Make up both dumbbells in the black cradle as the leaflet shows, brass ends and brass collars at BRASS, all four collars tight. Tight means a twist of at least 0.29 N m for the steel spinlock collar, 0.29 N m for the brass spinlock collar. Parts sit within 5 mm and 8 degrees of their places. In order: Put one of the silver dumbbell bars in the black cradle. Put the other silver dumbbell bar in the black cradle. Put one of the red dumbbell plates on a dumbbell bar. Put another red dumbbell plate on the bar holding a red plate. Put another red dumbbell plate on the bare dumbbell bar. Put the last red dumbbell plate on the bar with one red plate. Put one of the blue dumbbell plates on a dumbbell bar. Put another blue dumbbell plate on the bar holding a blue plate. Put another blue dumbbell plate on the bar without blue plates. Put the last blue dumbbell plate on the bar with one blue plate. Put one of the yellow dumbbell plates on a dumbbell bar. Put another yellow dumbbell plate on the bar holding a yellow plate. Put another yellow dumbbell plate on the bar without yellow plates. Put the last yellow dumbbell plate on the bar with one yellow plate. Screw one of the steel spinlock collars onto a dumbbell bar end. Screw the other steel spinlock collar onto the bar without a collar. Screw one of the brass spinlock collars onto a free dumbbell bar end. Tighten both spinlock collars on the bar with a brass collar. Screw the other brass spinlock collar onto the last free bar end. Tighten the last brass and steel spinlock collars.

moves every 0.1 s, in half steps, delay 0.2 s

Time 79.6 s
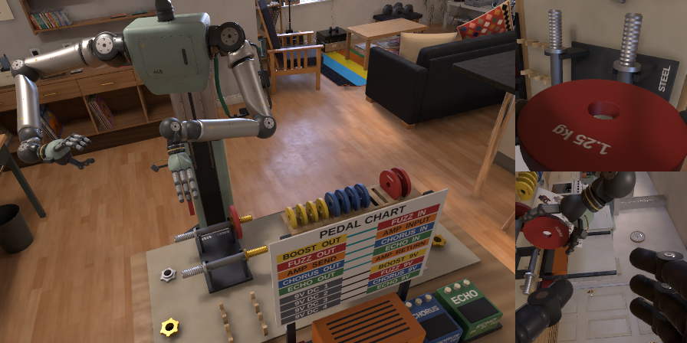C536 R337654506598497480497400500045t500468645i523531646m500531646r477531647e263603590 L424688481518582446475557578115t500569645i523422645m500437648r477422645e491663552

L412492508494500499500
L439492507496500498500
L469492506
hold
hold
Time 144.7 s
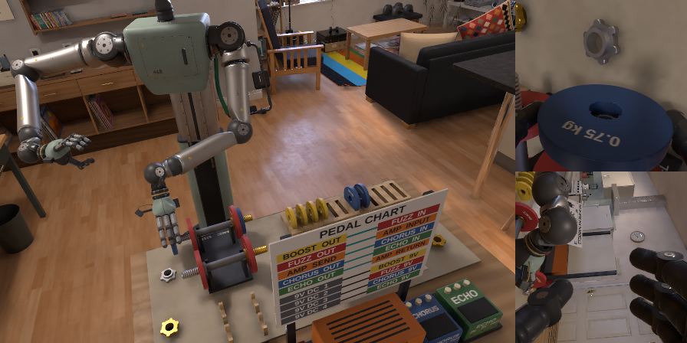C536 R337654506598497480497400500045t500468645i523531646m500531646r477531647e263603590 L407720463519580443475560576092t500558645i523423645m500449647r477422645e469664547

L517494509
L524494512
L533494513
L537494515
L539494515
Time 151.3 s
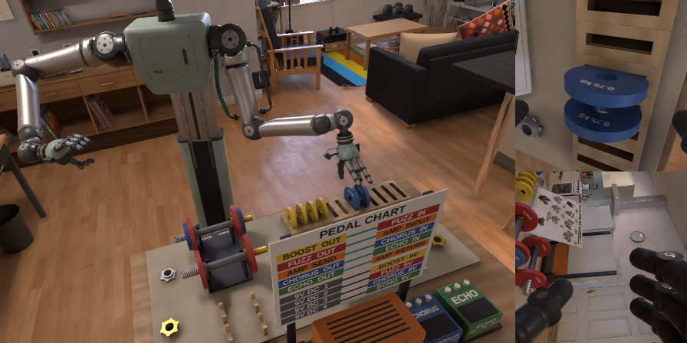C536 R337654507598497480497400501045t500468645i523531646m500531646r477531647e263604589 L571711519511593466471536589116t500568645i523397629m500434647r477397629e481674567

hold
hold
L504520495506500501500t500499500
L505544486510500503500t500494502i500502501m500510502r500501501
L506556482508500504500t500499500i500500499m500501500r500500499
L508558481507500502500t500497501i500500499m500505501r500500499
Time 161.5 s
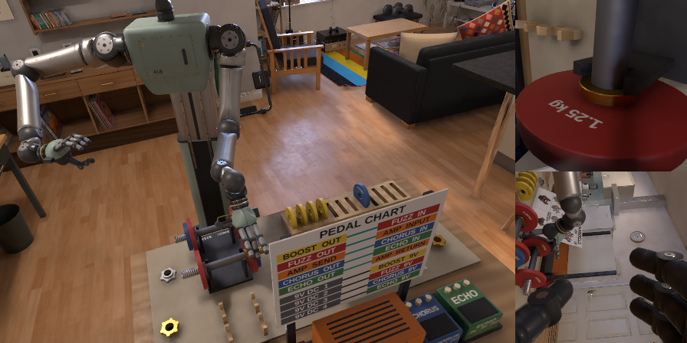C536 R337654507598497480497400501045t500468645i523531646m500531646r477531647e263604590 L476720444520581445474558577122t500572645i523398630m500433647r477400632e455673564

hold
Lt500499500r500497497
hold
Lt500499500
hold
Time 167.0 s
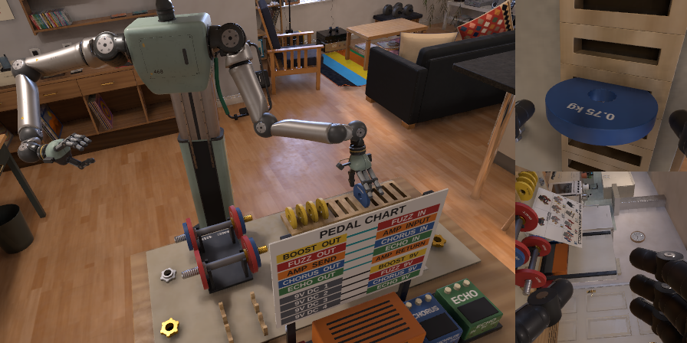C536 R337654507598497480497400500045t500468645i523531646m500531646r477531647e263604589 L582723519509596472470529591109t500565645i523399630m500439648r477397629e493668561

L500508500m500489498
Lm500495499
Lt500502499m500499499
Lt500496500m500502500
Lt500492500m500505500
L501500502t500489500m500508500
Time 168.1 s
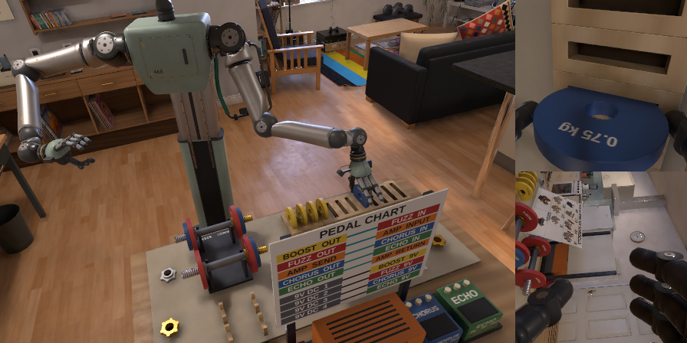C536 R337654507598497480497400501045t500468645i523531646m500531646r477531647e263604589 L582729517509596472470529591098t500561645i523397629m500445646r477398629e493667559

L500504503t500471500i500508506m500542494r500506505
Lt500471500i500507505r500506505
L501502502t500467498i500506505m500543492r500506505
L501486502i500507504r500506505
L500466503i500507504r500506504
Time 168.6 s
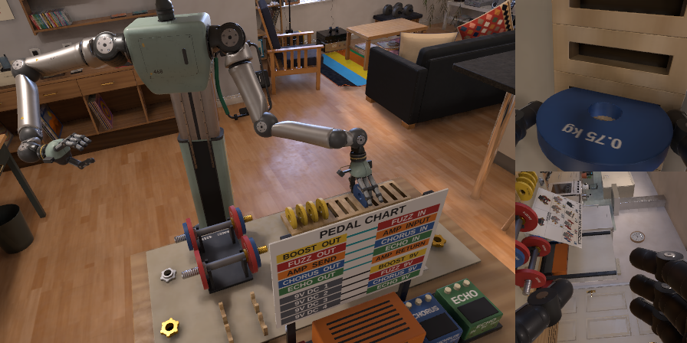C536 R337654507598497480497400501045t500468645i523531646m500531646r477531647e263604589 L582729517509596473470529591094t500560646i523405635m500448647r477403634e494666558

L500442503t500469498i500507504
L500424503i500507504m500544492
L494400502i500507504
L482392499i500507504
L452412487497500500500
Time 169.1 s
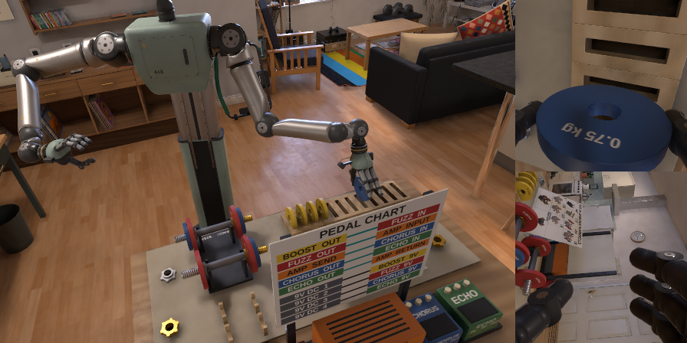C536 R337653506598497480497400500045t500468645i523531646m500531646r477531647e263604590 L582718517509596473470529591092t500558645i523416642m500448647r477415642e494668562

L424438473494500499500e482520532
L403460466493500501500e469522532
L396470464493500498500e465522533
L396480464493502498500e463522534
L397480466494500499500e469518532
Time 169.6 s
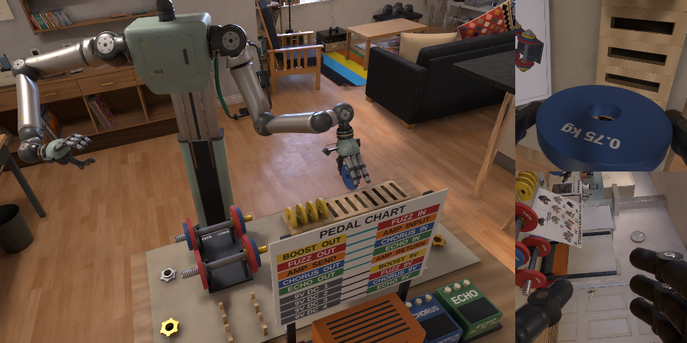C536 R337653506598497480497400500045t500468645i523531646m500531646r477531647e263604589 L565700510510595469470532590092t500558645i523421645m500448647r477415643e492672572

L397480466494500499500e476514531
L397480466494500499500e485510529
L399482465493500501500e494506528
L396480464493502501500e503504523
L399480465493502498500e510500520
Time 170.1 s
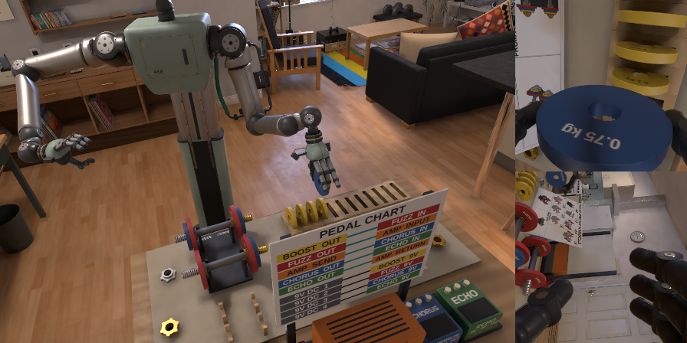C536 R337654507598497480497400501045t500468645i523531646m500531646r477531647e263604590 L537696500512593465471537588092t500558645i523421645m500448647r477415643e484677582

L399480465493500498500e521498514
L399480465493500501500e528494504
L399478465493500501500e535490493
L401478463494500499500e538486481
L401480460494502499500e538482468
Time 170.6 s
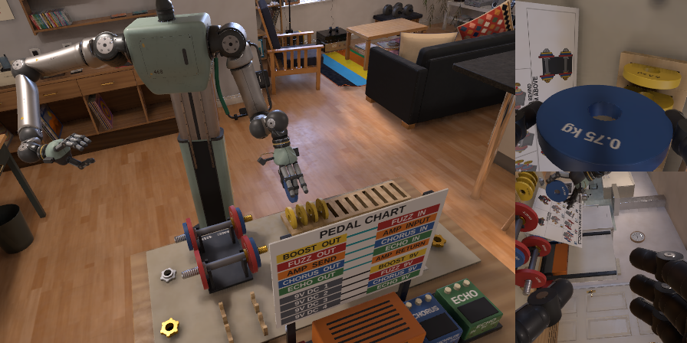C536 R337654507598497480497400500045t500468645i523531646m500531646r477531647e263604589 L509693489514590460472543586092t500558645i523421645m500448647r477415643e488677587

L402482459492502499500e529482452
L404484455
L407486448494500499500
L409488442494500499500
L411490438494500499500
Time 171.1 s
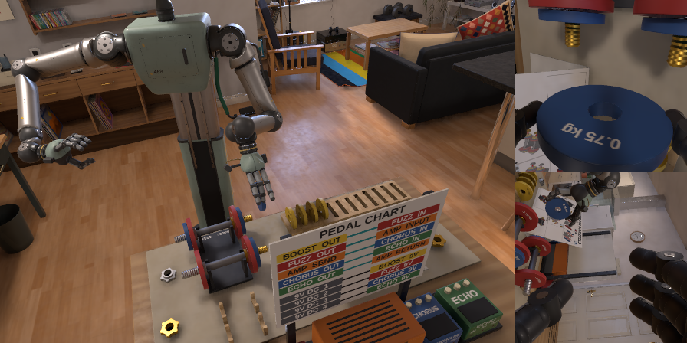C536 R337654507598497480497400500045t500468645i523531646m500531646r477531647e263604589 L482690478515588456473547584092t500558645i523421645m500449647r477415643e498672578

L410490436493502501500
L410488436493502501500
L411490438494500499500
L412488436494500499500
L414490438493500501500
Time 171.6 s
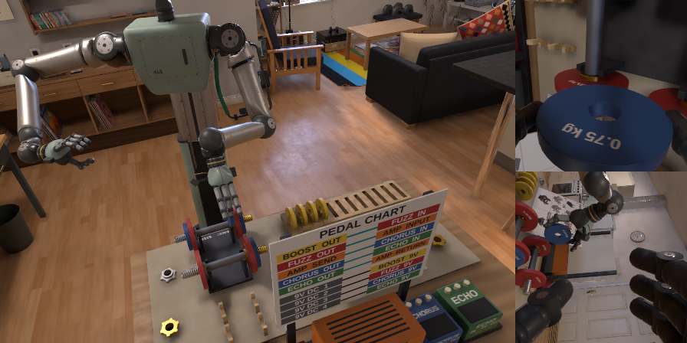C536 R337654506598497480497400500045t500468645i523531646m500531646r477531647e263604590 L457690460517586452473551582092t500558645i523421645m500449647r477415643e491668559

L411490438493502501500
L411490438493502498500
L411488438493500498500
L414490438494500499500
L412500436494502499500
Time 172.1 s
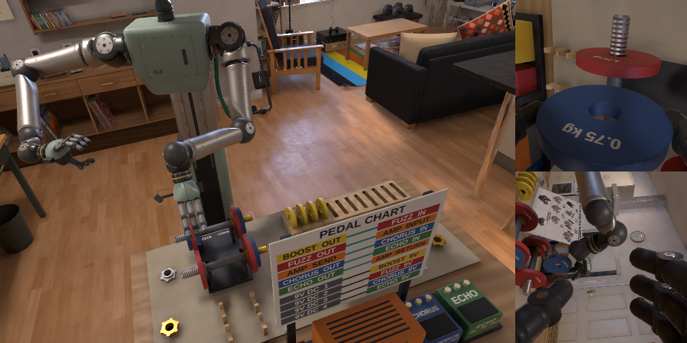C536 R337654506598497480497400500045t500468645i523531646m500531646r477531647e263603590 L433690443518583448474555579092t500558645i523421645m500449647r477415643e471662544

L422508442493500501500
L453504468
L484494492
L504490502498502501500
hold
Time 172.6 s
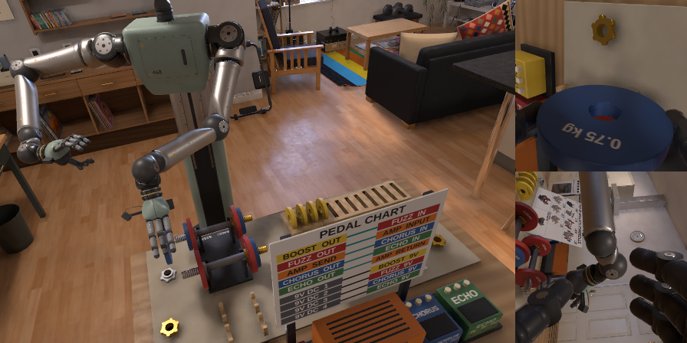C536 R336654506598497480497400500045t500468645i523531646m500531646r477531647e263603590 L414693429519581445474558577092t500558645i523421645m500449647r477415643e448653536

L503500500
L498536491
L496576482499500498500
L502600483
L509594488
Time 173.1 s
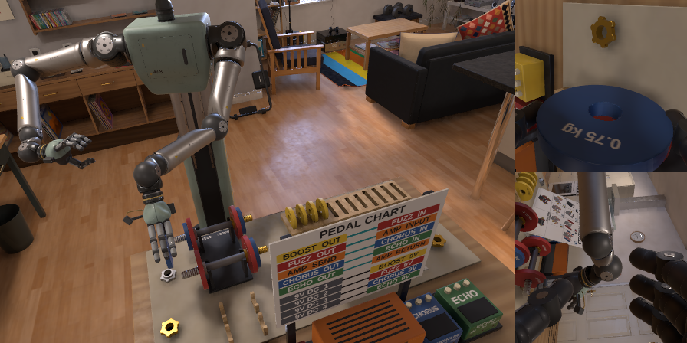C536 R337653507598497480497400501045t500468645i523531646m500531646r477531647e263603590 L415696428518581444475559577092t500558645i523421645m500449647r477415643e447653537

L512576493
L509552498
L506522501
hold
hold
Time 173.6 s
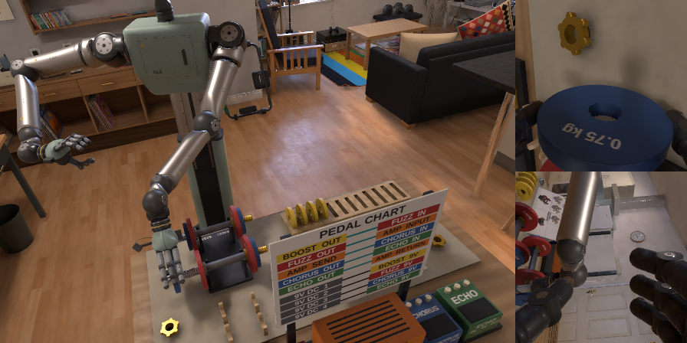C536 R337654506598497480497400500045t500468645i523531646m500531646r477531647e263603590 L416721424519581444475559577092t500558645i523421645m500449647r477415643e440649535

hold
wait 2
L502492506
L503490508
hold
hold
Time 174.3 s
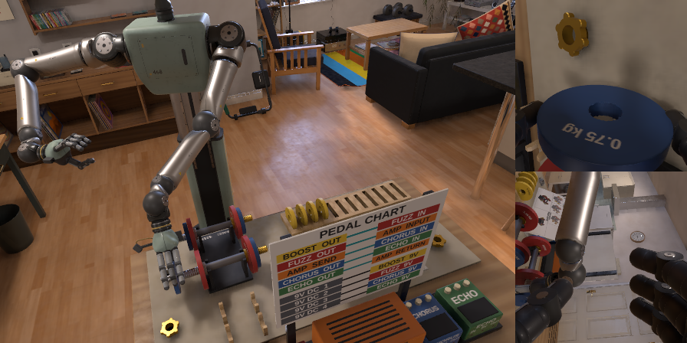C536 R337654506598497480497400500045t500468645i523531646m500531646r477531647e263603590 L416721424519581444475559577092t500558645i523421645m500449647r477415643e440649535

hold
L508490504500498500500
L514490505
L515490506500498500500
L515494509
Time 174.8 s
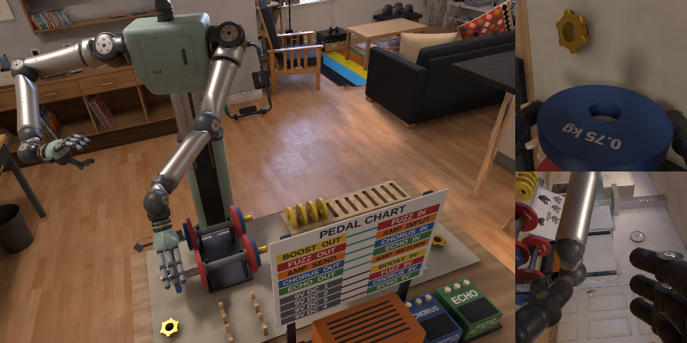C536 R337654506598497480497400500045t500468645i523531646m500531646r477531647e263603590 L417720424519581444474559577092t500558645i523421645m500449647r477415643e440649536

L513492507
L515494509
L515492509
L517494509
L524492512
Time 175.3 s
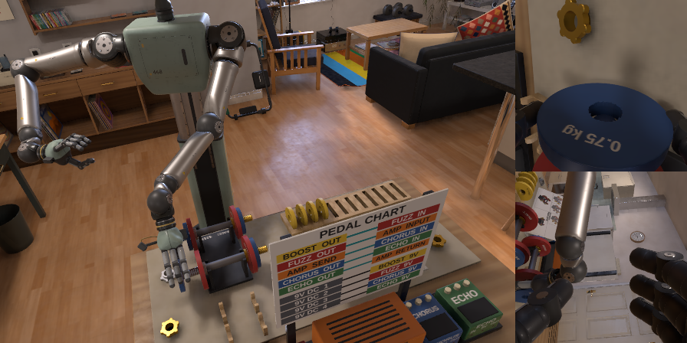C536 R337654506598497480497400500045t500468645i523531646m500531646r477531647e263603590 L420720425519581445474559577092t500558645i523421645m500449647r477415643e443652537

L531492514
L535492516
L538492516
L537492515
L530492512
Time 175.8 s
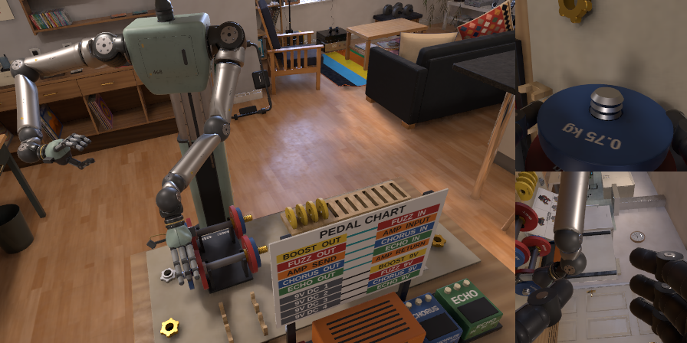C536 R337654506598497480497400500045t500468645i523531646m500531646r477531647e263603590 L427720428519581445474559577092t500558645i523421645m500449647r477415643e448657541

L517490509
hold
hold
hold
hold
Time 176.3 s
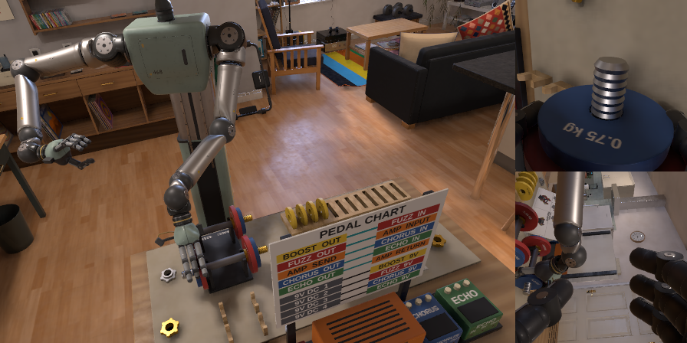C536 R337654506598497480497400500045t500468645i523531646m500531646r477531647e263603590 L432720429519581445474559577092t500559645i523421645m500449647r477415643e453661544

L502496503t500476501m500532496r500497498
Lt500492501m500511500r500499499
Lt500501500m500499500r500499500
hold
Lt500499500m500498500r500498499
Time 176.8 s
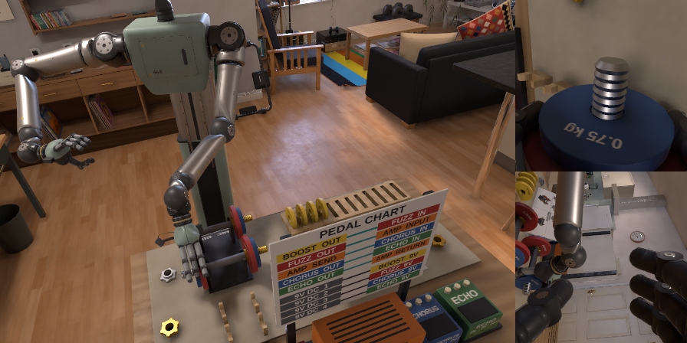C536 R337654507598497480497400500045t500468645i523531646m500531646r477531647e263603590 L432720429520581445474559577093t500560645i523421645m500449647r477417644e452660543

Lt500499500m500498500
Lt500501501i500497499m500496500r500498499
Lt500506501i500490495m500490500r500493495
L502498503t500509501i500484490m500488500r500489493
Lt500509500i500486490m500490499r500492494
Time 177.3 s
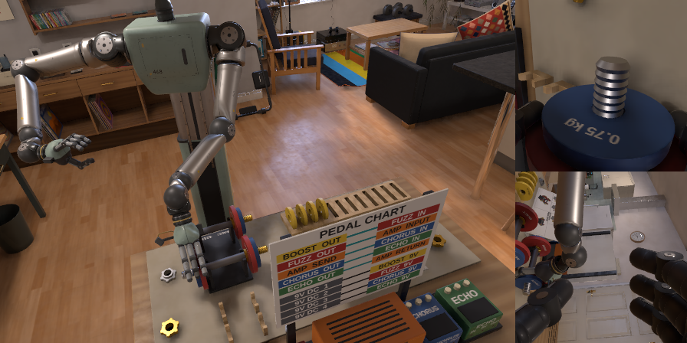C536 R337654507598497480497400501045t500468645i523531646m500531646r477531647e263604590 L432720429519581444474559577099t500563644i523421645m500447647r477415642e452660543

Lt500504500i500487491r500489491
Lt500500499i500491493r500491493
L502496506t500497500i500494495r500493494
L495480514t500497500i500496497r500496497
L491460525t500497500
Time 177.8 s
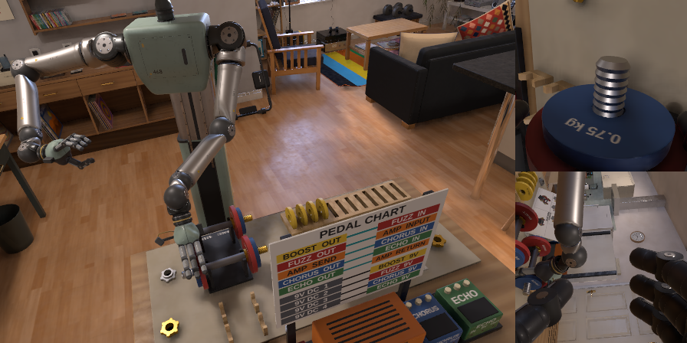C536 R337654507598497480497400501045t500468645i523531646m500531646r477531647e263604590 L432720429519581445474559577119t500571645i523400632m500434647r477400631e452660543

L494438528
L502424529
L517410532
L529406538
L549424550503500500500
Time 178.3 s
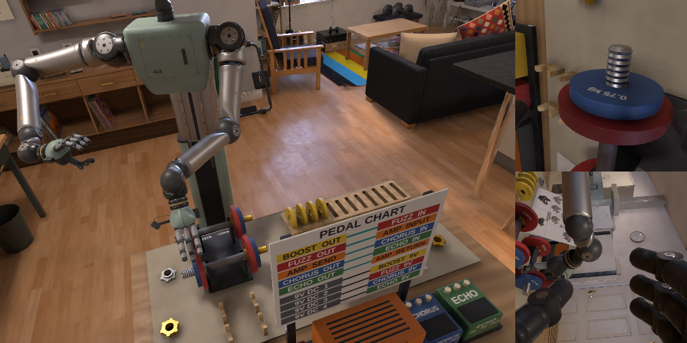C536 R337654507598497480497400501045t500468645i523531646m500531646r477531647e263604590 L431708435519581444474559576116t500568645i523397629m500434646r477398629e457663546

L569448563507500502500
L584474572508500501500
L589490572507500502500
L591500571507500502500
L591500571508500501500
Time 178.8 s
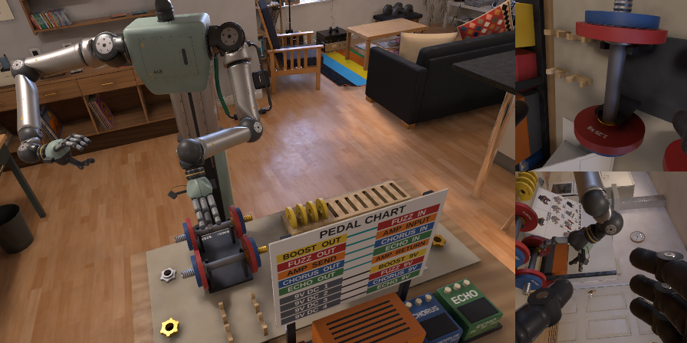C536 R337654507598497480497400501045t500468645i523531646m500531646r477531647e263604590 L444691449518583447474556578116t500568645i523397629m500434646r477398629e478665549

L590502570508500501500
L591504568507500502500
L592508570507500502500
L593514567510500503500
L592526563512500503500e491520560
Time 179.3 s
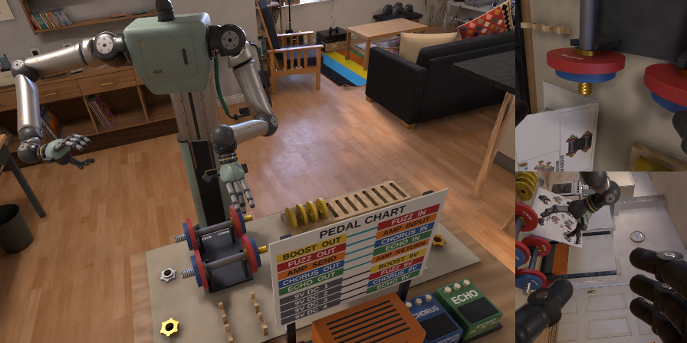C536 R337654507598497480497400501045t500468645i523531646m500531646r477531647e263604590 L468691468516586452473551582116t500568645i523397629m500434646r477398629e493671568

L591536558518498504500e480516546
L589546552522498506500e471514535
L585554548522500506500e468512520
L584562546523500507500
L579558543523500507500
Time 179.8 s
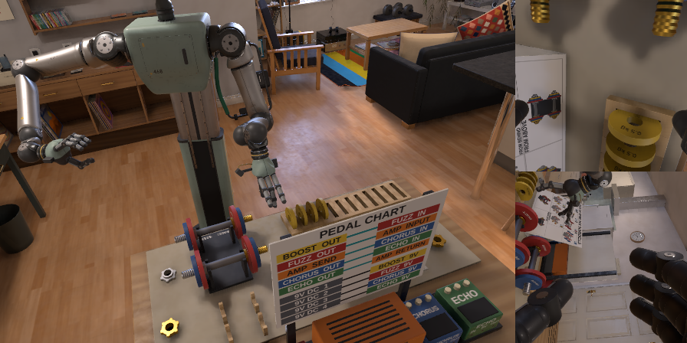C536 R337654507598497480497400501045t500468645i523531646m500531646r477531647e263604589 L494701486511593466471536589116t500568645i523397629m500434646r477398629e489676584

L564548534518498504500
L547534524512498503500
L525518513508500501500
hold
hold
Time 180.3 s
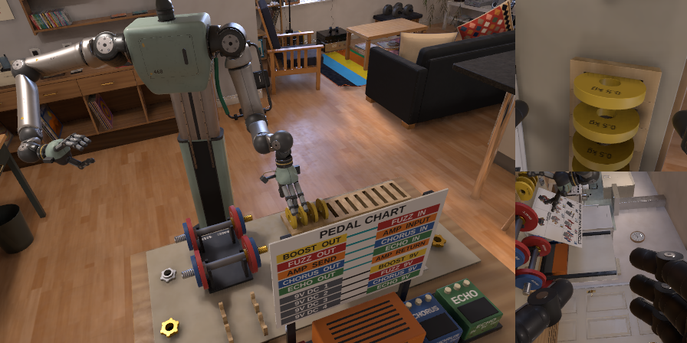C536 R337654507598497480497400501045t500468645i523531646m500531646r477531647e263604589 L510713495505598481469519593116t500568645i523397629m500434646r477398629e483678585

hold
hold
L501500502
L500502500
hold
hold
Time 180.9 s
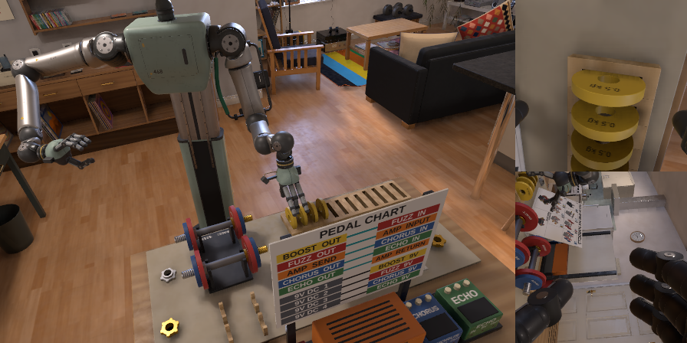C536 R337654507598497480497400501045t500468645i523531646m500531646r477531647e263604589 L511713495506598482470519593116t500568645i523397629m500434646r477398629e484678584

hold
L503518498507500502500t500497500m500504500
L505540496514500505500t500496500m500505500
L505554494515500506500t500496500m500505500
L505558494512500506500t500497500m500505500
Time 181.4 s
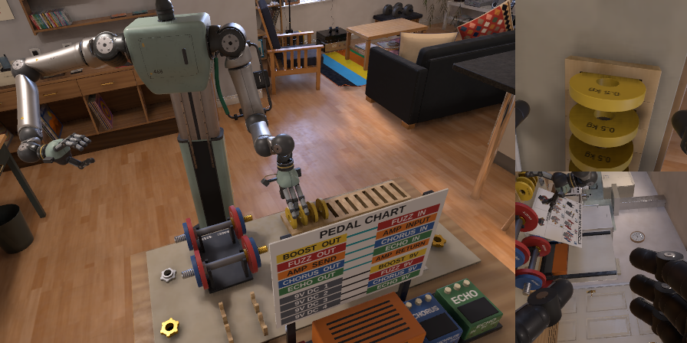C536 R337654507598497480497400501045t500468645i523531646m500531646r477531647e263604589 L510715495506599484470517594115t500567645i523397629m500435646r477398629e484677583

L503556498507500502500t500497500m500504500
L503546500t500497500
L502524503t500497500
L501506502m500501500
Lt500496501i500501501m500510501r500501501
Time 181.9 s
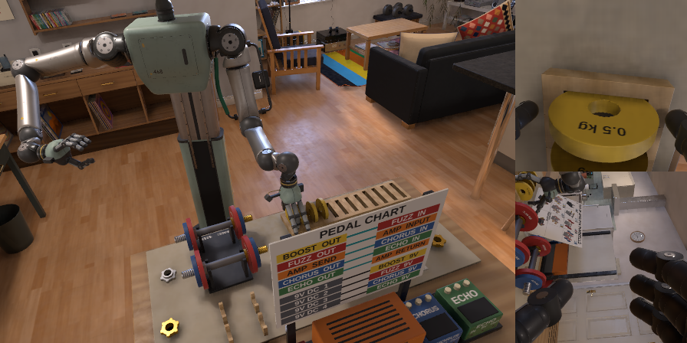C536 R337654506598497480497400501045t500468645i523531646m500531646r477531647e263604589 L511731493502600494469507595102t500561645i523397629m500442646r477398629e478677576

Lt500500499i500500499m500501500r500500499
Lt500497500m500501500
L501500502t500495500m500501500
L502502503t500491500i500498498m500506500
Lt500489500m500509500
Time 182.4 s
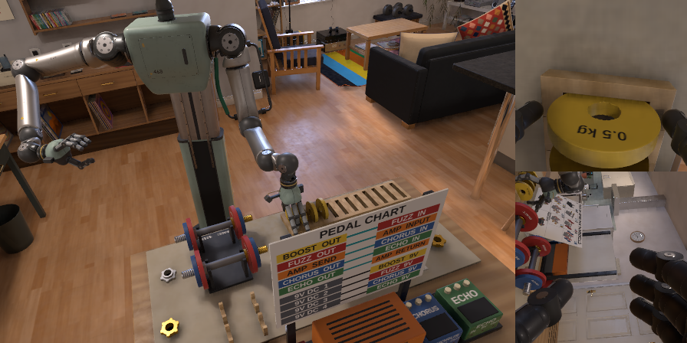C536 R337654507598497480497400500045t500468645i523531646m500531646r477531647e263604589 L511731493502600493469507595095t500559645i523399631m500446647r477400631e477677576

L501502502t500490500m500511500
Lt500502500m500502500r500496496
L501502502t500493500i500498499m500516499r500498498
Lt500481499i500501501m500531495r500501501
L501504502t500473498i500505504m500540492r500504503
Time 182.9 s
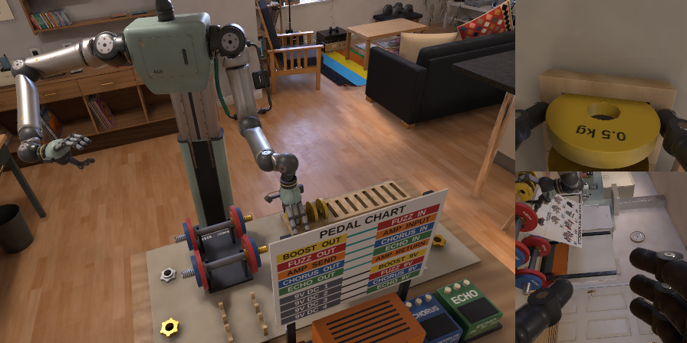C536 R337654507598497480497400501045t500468645i523531646m500531646r477531647e263604589 L511731493502600493469507595082t500552645i523401632m500453647r477402633e477677576

Li500506505m500538492r500505504
L500500503t500469496i500507505m500542490r500505504
L500486503i500506504r500506504
L500466503i500505503m500542489r500504502
L503444500i500506504r500502502
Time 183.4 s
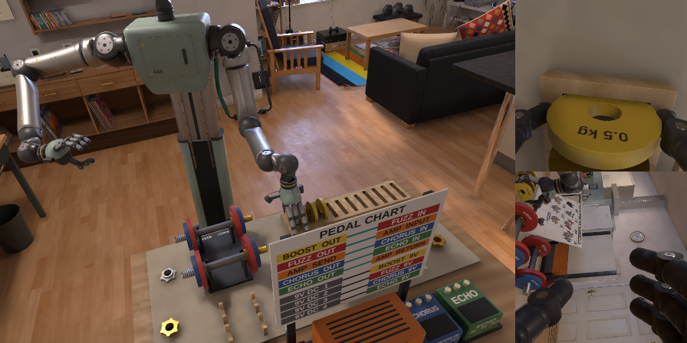C536 R337654507598497480497400501045t500468645i523531646m500531646r477531647e263604589 L511731493502600493469507595078t500551645i523407637m500455646r477408638e477677576

L497432500i500507504r500504502
L478426492490500497500r500506503
L459426483479500493500
L442424477473500491500i500503502r500505503e514500517
L434420473470500491500i500503501r500505502e520498512
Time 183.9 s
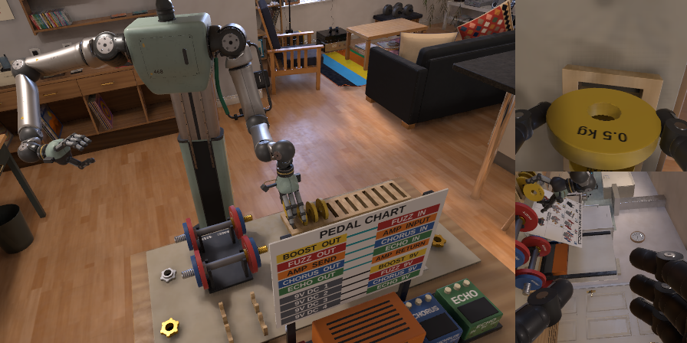C536 R337653507598497480497400501045t500468645i523531646m500531646r477531647e263604590 L508716491504599488469512594078t500551645i523416643m500455646r477416642e484676579

L432422472471500492500e525496506
L430426468471500492500e532492495
L425438462472500494500t500470496i500503501r500501501e534486479
L422450455475500494500
L417466448484500495500
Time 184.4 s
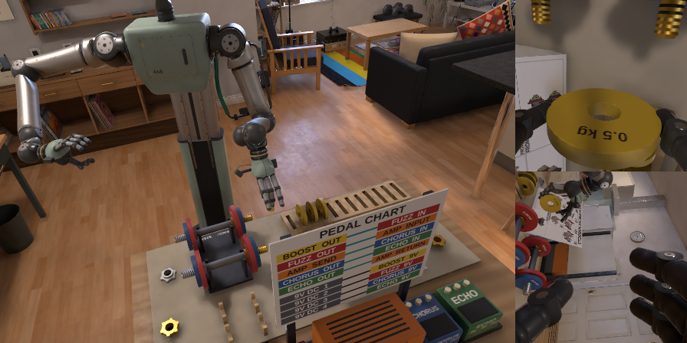C536 R337654507598497480497400501045t500468645i523531646m500531646r477531647e263604590 L489697482513592463472539587078t500551645i523420644m500455646r477421645e491676582

L413478443492502499500
L412488439494502499500
L412494439494500499500
L411494440494500499500
L412494442
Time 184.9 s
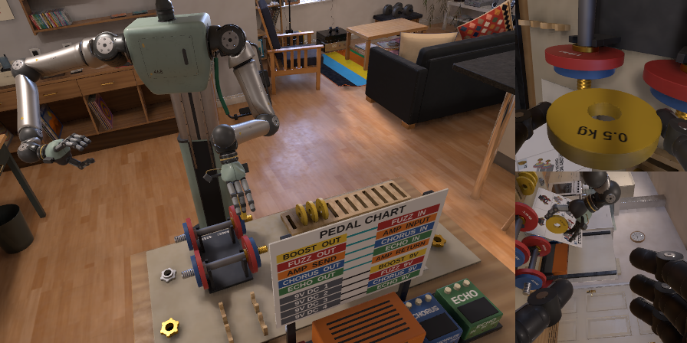C536 R337654506598497480497400500045t500468645i523531646m500531646r477531647e263604589 L467691467517586452473550582078t500551645i523422645m500455646r477422645e495670567

L412494442496502501500
L413494441494502499500
L413494441494500499500
L413494441494500499500
L412494442494502499500
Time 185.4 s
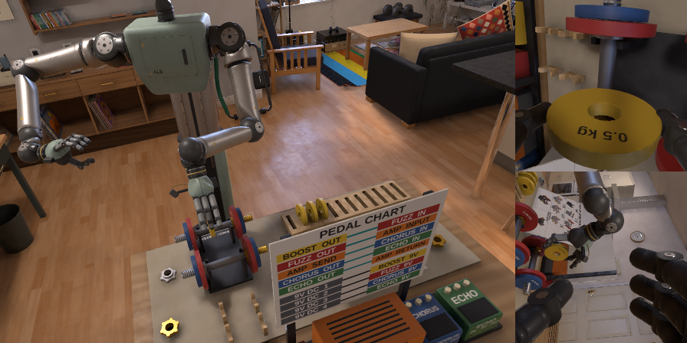C536 R337654507598497480497400500045t500468645i523531646m500531646r477531647e263604590 L443691450518584449474554580078t500551645i523422645m500455646r477422645e479665550

L413496443494502499500
L416502444494500499500
L423514443493500501500
L450546455
L479580470
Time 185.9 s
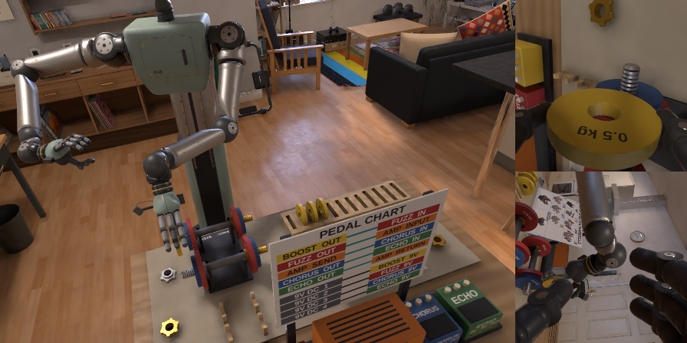C536 R337654506598497480497400500045t500468645i523531646m500531646r477531647e263603590 L422692434519582446475557578078t500551645i523422645m500455646r477422645e456657538

L501598482
L509596488
L509576495
L506552501
L504526502
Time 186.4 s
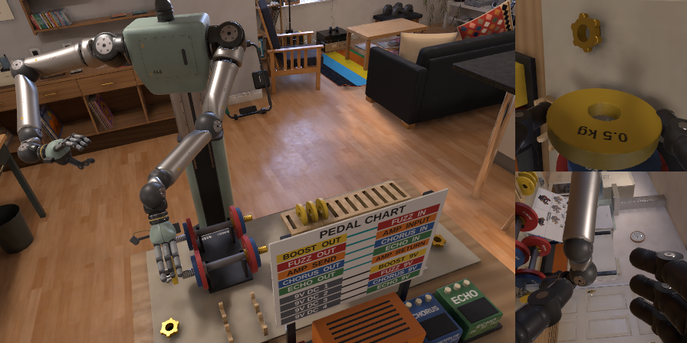C536 R337654506598497480497400500045t500468645i523531646m500531646r477531647e263603590 L416715424519581444475559577078t500551645i523422645m500455646r477422645e442651537

hold
hold
hold
hold
hold
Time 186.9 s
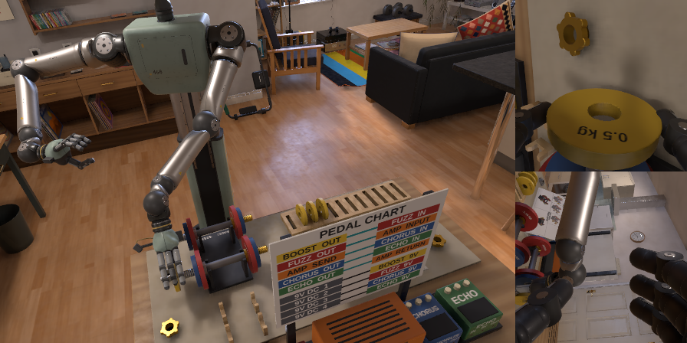C536 R337654507598497480497400500045t500468645i523531646m500531646r477531647e263603590 L416721424518581444475559577078t500551645i523422645m500456646r477422645e440649535

L502494506
L503492508
hold
hold
hold
L506494505
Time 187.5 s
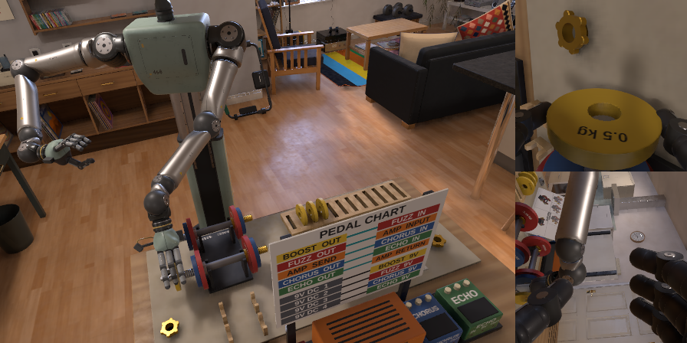C536 R337654506598497480497400500045t500468645i523531646m500531646r477531647e263603590 L417721425518581444475559577078t500551645i523422645m500455646r477422645e440650536

L512494506502500499500
L515496506
L515494506
L515496509
L515496509
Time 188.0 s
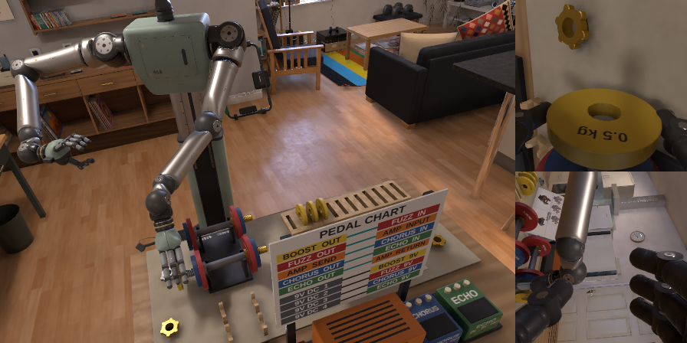C536 R337654506598497480497400500045t500468645i523531646m500531646r477531647e263603590 L418721425519581445475558577078t500551645i523422645m500455646r477422645e441650536

L513494507
L516494508
L524494512
L534494514
L537494515
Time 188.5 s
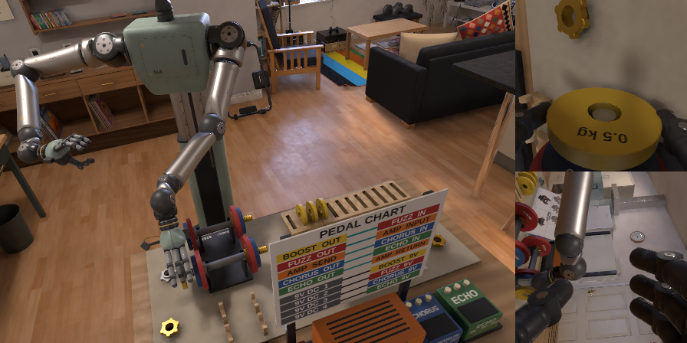C536 R337654506598497480497400500045t500468645i523531646m500531646r477531647e263603590 L422721426519581445475558577078t500551645i523422645m500455646r477422645e444654538

L531494514497498500500
L517494509
L506494505500500500500
hold
hold
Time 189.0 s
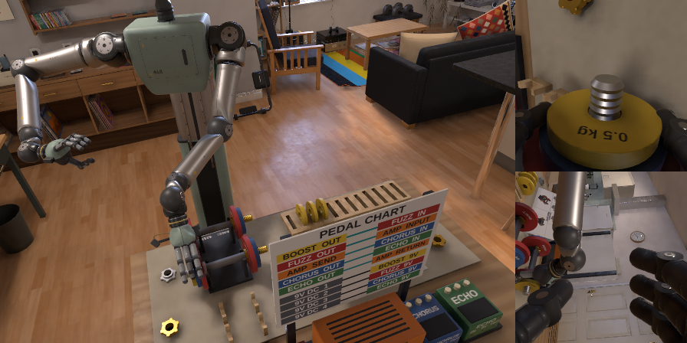C536 R337654506598497480497400500045t500468645i523531646m500531646r477531647e263603590 L429721428519581444475559577078t500551645i523422645m500456647r477422645e450659542

L505496504t500477498m500532494
Lt500492500m500511499
Lt500501500m500499500
hold
Lm500499500
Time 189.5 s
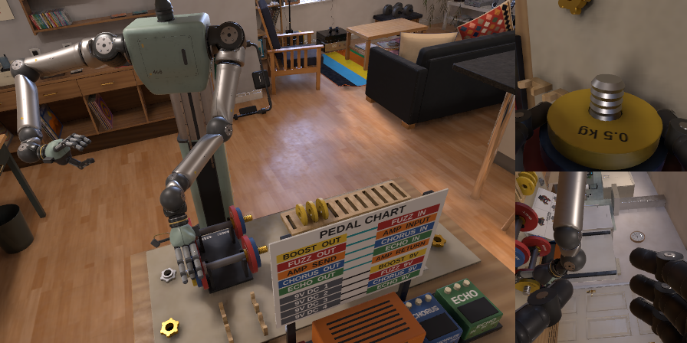C536 R337654507598497480497400500045t500468645i523531646m500531646r477531647e263603590 L429721428519581444475559577080t500552645i523422645m500455647r477422645e450659542

L504498505t500499500m500499500
Lt500501500m500497500
Lt500507501i500492496m500490500r500492496
Lt500512500i500484491m500483499r500486492
Lt500514499i500483490r500483489
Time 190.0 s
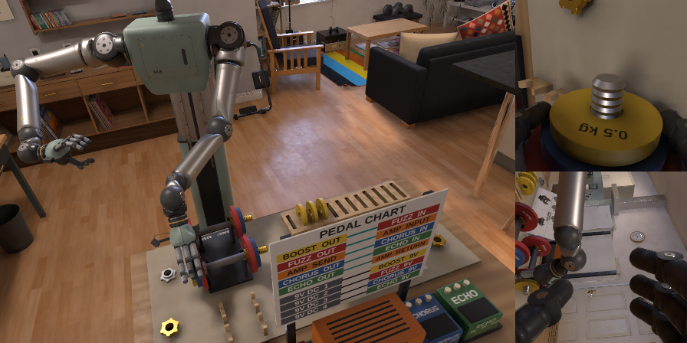C536 R337654507598497480497400501045t500468645i523531646m500531646r477531647e263603590 L429720428519581444475559577085t500555645i523422645m500453647r477422645e450659542

Lt500508499i500484490m500494500r500485489
Lt500502499i500490493m500501500r500489491
L499494506t500498500i500493495r500493494
L494478515t500496500r500496497
L491460525t500496500
